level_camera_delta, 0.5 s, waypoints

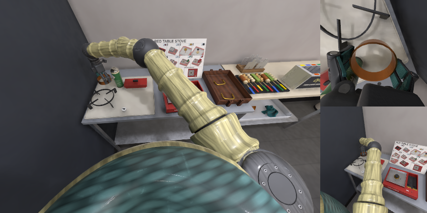R -456 562 708, 0 100 1, -72 -1 69, 103. Head -17 53. Camera 653, 0 80 61, 100 0 0

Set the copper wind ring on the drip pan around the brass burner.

R532467426500500500490
